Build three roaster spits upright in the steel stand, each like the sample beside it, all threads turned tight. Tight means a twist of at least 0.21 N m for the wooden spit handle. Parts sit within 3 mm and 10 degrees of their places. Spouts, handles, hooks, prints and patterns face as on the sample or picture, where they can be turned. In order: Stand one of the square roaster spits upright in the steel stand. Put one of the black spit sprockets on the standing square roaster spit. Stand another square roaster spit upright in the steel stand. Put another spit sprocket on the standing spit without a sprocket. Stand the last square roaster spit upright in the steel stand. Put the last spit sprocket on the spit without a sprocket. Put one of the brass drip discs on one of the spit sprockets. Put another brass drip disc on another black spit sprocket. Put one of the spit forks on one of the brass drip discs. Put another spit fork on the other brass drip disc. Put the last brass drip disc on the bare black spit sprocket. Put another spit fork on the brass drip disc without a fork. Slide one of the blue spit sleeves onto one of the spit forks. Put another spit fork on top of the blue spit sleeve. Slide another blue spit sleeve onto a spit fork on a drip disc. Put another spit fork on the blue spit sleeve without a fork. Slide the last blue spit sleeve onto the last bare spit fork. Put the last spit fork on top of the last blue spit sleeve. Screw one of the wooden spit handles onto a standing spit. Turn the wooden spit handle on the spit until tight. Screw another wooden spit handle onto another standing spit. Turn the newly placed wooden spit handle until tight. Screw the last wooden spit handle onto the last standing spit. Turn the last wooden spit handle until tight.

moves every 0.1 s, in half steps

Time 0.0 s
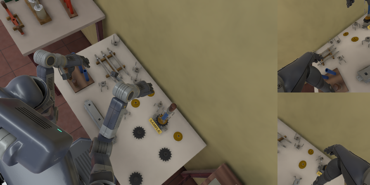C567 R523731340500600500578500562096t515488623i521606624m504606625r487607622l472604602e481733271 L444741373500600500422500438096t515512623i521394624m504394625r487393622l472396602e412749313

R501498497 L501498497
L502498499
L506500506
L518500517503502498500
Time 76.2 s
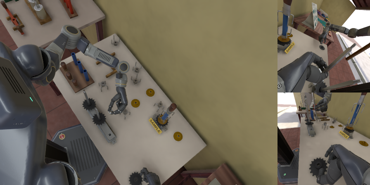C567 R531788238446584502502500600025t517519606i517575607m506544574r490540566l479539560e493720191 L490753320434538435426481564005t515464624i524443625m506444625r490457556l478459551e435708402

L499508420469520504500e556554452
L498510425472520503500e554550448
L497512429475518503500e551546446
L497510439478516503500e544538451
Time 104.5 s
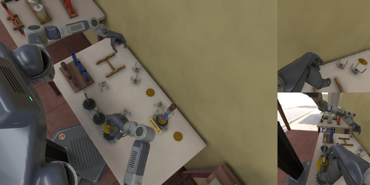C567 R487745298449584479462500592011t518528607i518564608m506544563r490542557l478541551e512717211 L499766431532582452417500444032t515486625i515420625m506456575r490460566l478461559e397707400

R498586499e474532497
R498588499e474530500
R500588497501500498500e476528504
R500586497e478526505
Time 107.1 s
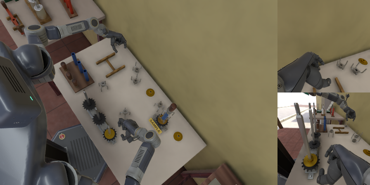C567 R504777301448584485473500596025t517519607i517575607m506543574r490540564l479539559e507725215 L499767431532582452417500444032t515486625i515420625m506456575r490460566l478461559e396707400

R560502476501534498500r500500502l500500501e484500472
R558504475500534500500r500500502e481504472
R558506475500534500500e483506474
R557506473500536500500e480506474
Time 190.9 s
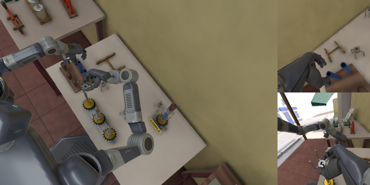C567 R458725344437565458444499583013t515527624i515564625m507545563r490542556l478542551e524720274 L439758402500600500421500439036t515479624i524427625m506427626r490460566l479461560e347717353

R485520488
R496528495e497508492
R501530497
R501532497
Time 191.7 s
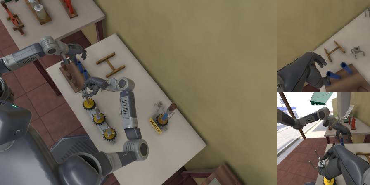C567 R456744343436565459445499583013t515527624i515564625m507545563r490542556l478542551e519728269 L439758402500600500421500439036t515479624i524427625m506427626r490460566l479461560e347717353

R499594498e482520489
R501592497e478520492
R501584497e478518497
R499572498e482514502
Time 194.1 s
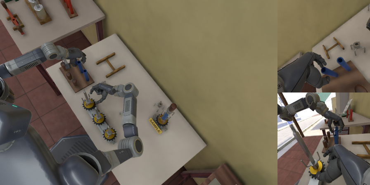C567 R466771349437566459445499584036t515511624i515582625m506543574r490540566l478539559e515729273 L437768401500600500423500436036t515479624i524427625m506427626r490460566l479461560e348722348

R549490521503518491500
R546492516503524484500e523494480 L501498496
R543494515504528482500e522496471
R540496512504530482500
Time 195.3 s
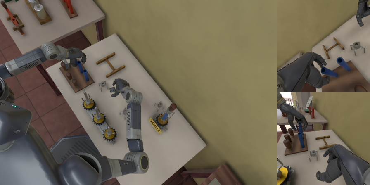C567 R492769361454589502506501600036t515511624i515582625m506543574r490541566l479539560e521731256 L437768401500600500423500436036t515479624i524427625m506427626r490460566l479461560e348722348

R515498501501514491500
R506498500501508496500
hold
R499500498
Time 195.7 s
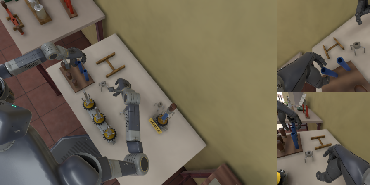C567 R494769361458591506514500599036t515511624i515582625m506543574r490541566l479539560e521731255 L437768401500600500423500436036t515479624i524427625m506427626r490460566l479461560e348722348

hold
Lt500496500i500504500m500505500
Lt500495500i500505500m500506500
Lt500495500i500505500m500506500
Lt500496500i500505500m500506500
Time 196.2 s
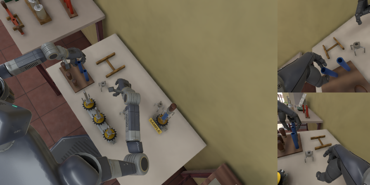C567 R494769361458591506513500599036t515511624i515582625m506543574r490541566l479539560e521731255 L437768401500600500423500436027t515474624i524432625m506433626r490460566l479461560e348722348

Lt500496500i500505500m500506500
Lt500496500i500505500m500506500
Lt500496500i500505500m500506500
Lt499501500i500505500m500501499
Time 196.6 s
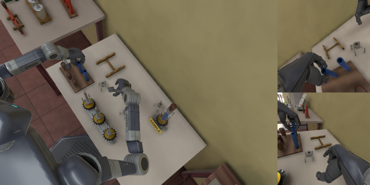C567 R494769361458591506513500599036t515511624i515582625m506543574r490541566l479539560e521731255 L437768401500600500423500436018t516471625i524438626m506439626r490460566l479461560e348722348

Li500506500
Li500506500
Lt500495499i500501499m500502499
Lt502487497i499502498m500505498r500500498l500500498
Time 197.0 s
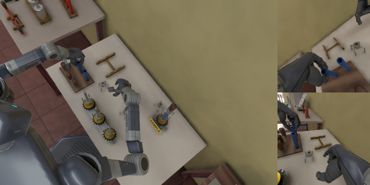C567 R494769361458591506513500599036t515511624i515582625m506543574r490541566l479539560e521731255 L437768401500600500423500436017t514473625i524443626m506439625r490460566l479461560e348722348

Li499502498r500500497l501500497
Lt501488497i499505498m500506498r500500497
Li499506498m500507498r500500497l501499497
Lr500500497
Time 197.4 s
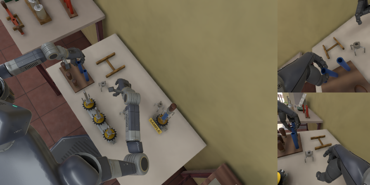C567 R494769361458591506513500599036t515511624i515582625m506543574r490541566l479539560e521731255 L437768401500600500423500436014t516470624i524442625m506439625r490460563l479461557e348722348

L499494498r500500497l500500498
L499478498t500488497r500500497l500500498
L499458498e496480518
L501442496r500499497l500499498e493472523
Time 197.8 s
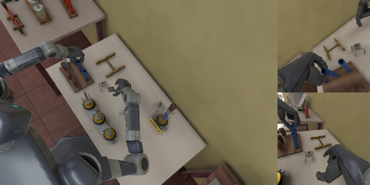C567 R494769361458590506513500599036t515511624i515582625m506543574r490541566l479539560e521731255 L437763401500600500423500436014t515470624i524442625m506439626r490460559l479460554e347720349

L499430492500502500500m500507497l500499498
L496424482501506502500t501486496i499506498m500509496l500499498
L494424470500510500500t501484495i498507498r499499499
L491424454500516500500t501483495m499510496l500499499
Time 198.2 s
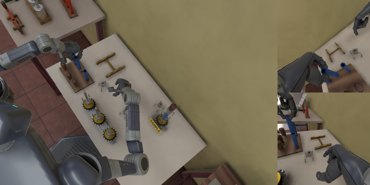C567 R494769362458591506513500599036t515511624i515582625m506543574r490541566l479539560e521731255 L436748398500600500420500440014t515470624i524442625m507439625r490459557l478459552e345714353

L489426442500522500500r500499499e477464506
L489430430500528500500r500498499e473464503
L490434421500532500500
L501434415498534501500
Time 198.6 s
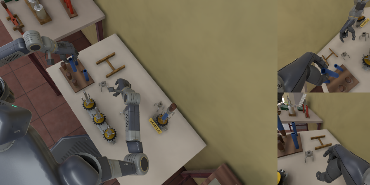C567 R494769361458590506513500599036t515511624i515582625m506543574r490541566l479539560e521731255 L434732383500600501410500457014t516470624i523442625m506440626r490457556l478458551e339707353

L514434415498534501500
L528434419498536501500
L537432422498536501500e534454556
L545432426500536500500e546448563
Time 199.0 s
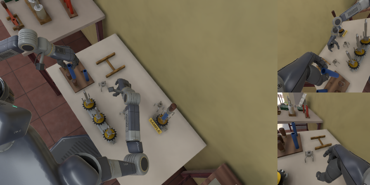C567 R494769361458591506513500599036t515511624i515582625m506543574r490541566l479539560e521731255 L439717366499600500402500482014t516470624i523442625m506440626r490457556l478458551e343698362

L549436431499536498500e558450561
L550440437497532499500
L548446442498528501500
L539456453500522500500
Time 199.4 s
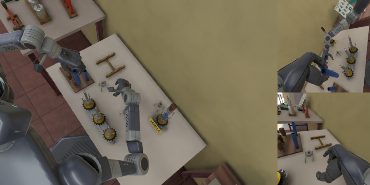C567 R494769361458591506513500599036t515511624i515582625m506543574r490541566l479539560e521731255 L450704352500600500400500507014t516470624i523442625m506440626r490457556l478458551e357687374

L529468467499516498500
L513484483499508498500
L502496493
hold
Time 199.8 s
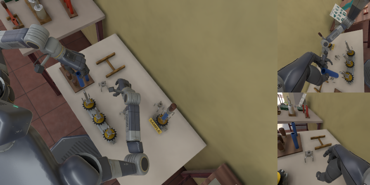C567 R494769361458590506513500599036t515511624i515582625m506543574r490541566l479539560e521731255 L454700348500600500401500515014t516470624i523442625m506440626r490457556l478458551e364684378

L499498498
L501498496
L506502485
L508508472503500501500t500484495m500510495
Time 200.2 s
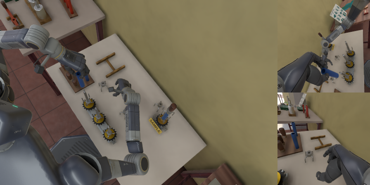C567 R494769361458590506513500599036t515511624i515582625m506543574r490541566l479539560e521731255 L454700346500600500401500515014t516470624i523442625m506440626r490457556l478458551e364684378

L507512470
L507516477502500499500e509498503
L504522486e497504499
L500526494e492512496
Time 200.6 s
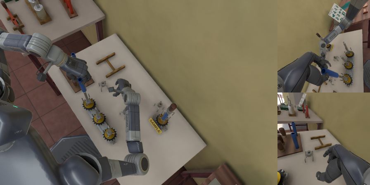C567 R494769361458590506513500599036t515511624i515582625m506543574r490541566l479539560e521731255 L456704342500600502401500515014t515470624i523442625m507440625r490457556l478458551e366683379

L499528496e496522495
L499528498e496524495
L499526498e492516494
L499522498e492514494
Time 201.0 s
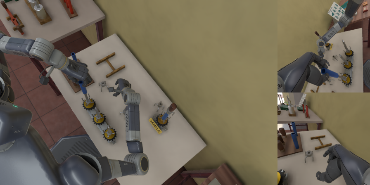C567 R494769361458590506513500599036t515511624i515582625m506543574r490541566l479539560e521731255 L456711342500600501401500515014t515470624i523442625m507440625r490457556l478458551e365687377

L499512496e495510497
Le502504499
L499498498
hold
hold
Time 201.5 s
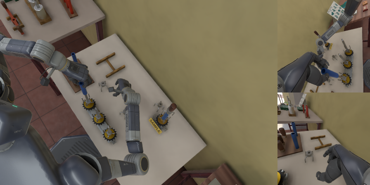C567 R494769361458590506513500599036t515511624i515582625m506543574r490541566l479539560e521731255 L456713342500600501401500515014t515470624i523442625m507440625r490457556l478458551e364689377

hold
L499516498
L499536498
L499558498
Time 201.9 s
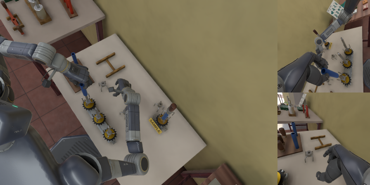C567 R494769361458590506513500599036t515511624i515582625m506543574r490541566l479539560e521731255 L456718342500600501401500515014t515470624i523442625m507440625r490457556l478458551e363692376

L497572499502500499500
L497580499i500506498m499511495e479542475
L499580498
L499572498
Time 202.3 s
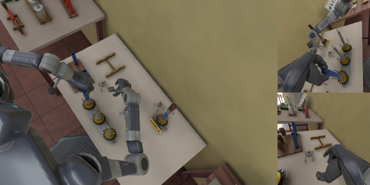C567 R494769361458590506513500599036t515511624i515582625m506543574r490541566l479539560e521731255 L456736342500600502401500515013t515470624i525443625m506440625r490457556l478458551e359702371

L499558498
L499542498
L499528498
L499512496t499487496i498504498m500509495
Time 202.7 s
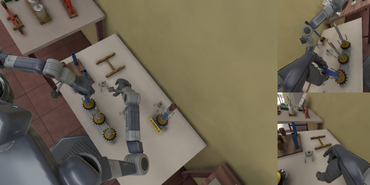C567 R494769361458590506513500599036t515511624i515582625m506543574r490541566l479539560e521731255 L456745342500600502401500515013t515470624i525443625m506440625r490457556l478458551e356707367

L499502498t499490497i499503499m500508496
Li499503499
Lt500489497
Rt500504500i500496500 Lt500491498i499503499m500506497
Rt500505500i500495500 L499502498t500497499i500501500m500502499
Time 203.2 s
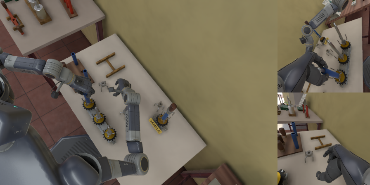C567 R494769361458590506513500599033t515513624i515580625m506543574r490541566l479539560e521731255 L456745342500600502401500515014t515470624i524442625m506440625r490457556l478458551e356708366

R499500498t500505500i500495500 Lt500501500i500499500m500499500
Rt500504500i500495500 Lt500502500i500498500m500498500
R498498501500498500500t500503500i500497500 L497500499t500503500i500496500m500497500
R490500508500494500500t500504500i500495500 L499498498t500504500i500496500m500496500
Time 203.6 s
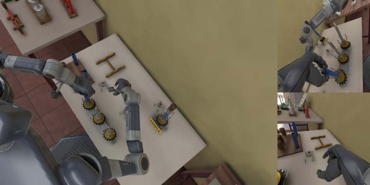C567 R493769362458590505512500599026t515518624i515575625m506543574r490541566l479539560e521731255 L456745342500600502401500515020t515474624i525439625m506437625r490457556l478458551e356708366

R481504519500490500500t500501500i500499500 L500496500t500510500i500486500m500488500r500502504l501502502
R469506534500482500500t500505499i500494499l500500499 L503486514t500507500r500501504l500501503
R458508544500478500500t499500500i500501500l500499500 L504476530t500504500i499491500r500502507l500502506
R455510547502476499500l500500501 L502474544500498500500r500500504l500500504
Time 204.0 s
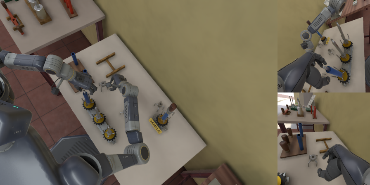C567 R486772370457590499498500600022t515521624i515572625m506543574r490541566l479539559e521728265 L456742347500600502401500515040t515481624i524426625m506426625r490459562l478460556e356706367

R458510546502476499500t500498501 L496480552500494500500r500500503l500500502
R467508534500482500500 L486492566502486499500r500500502l501500502
R476504523500488500500 L476504578500478500500r500500502e465492482
R488500508502494499500l500500499 L467514583500472500500
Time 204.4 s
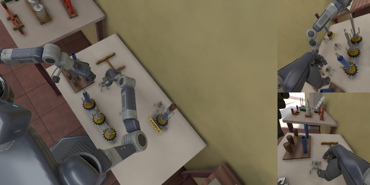C567 R479773377458591493485500599024t515519625i515574625m506543574r490541566l479539560e518724277 L452741363500600502400500502040t515481624i524426625m506426625r490459565l479460558e351703366

L464520586500470500500r500501501l500500501
L464524586500470500500r500501501
L462526589500468500500l500501501
L460528589500466500500e481506481
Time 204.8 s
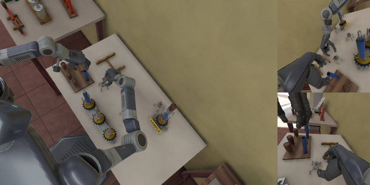C567 R480773377458591494485500599024t515519625i515574625m506543574r490540566l478539559e518724277 L444747383500600501403500478040t515481624i524426625m506426625r490460566l478461559e345706359

L458528590500466500500e487504485
R499498498 L457528591500466500500e492508488
L458530588500466500500e499510492
L459530585500466500500e503510497
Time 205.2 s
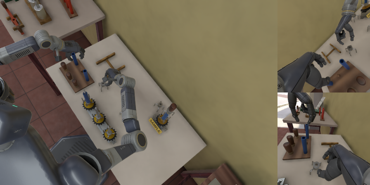C567 R479773377458591494485500599024t515519625i515574625m506543574r490540566l478539559e518724277 L434754403500600500412500453040t515481624i524426625m506426625r490460566l478461560e342707356

L462528580502470499500e506508500
L470520563502476499500
L480514541500484500500
L491506518500492500500
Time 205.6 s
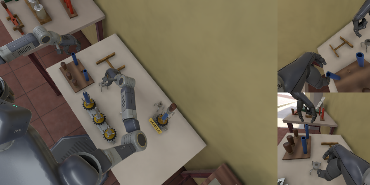C567 R479773377458591494485500599024t515519625i515574625m506543574r490540566l478539559e518724277 L428758416500600499420500440040t515481624i524426625m506426625r490460566l478461560e343709356

hold
hold
hold
hold
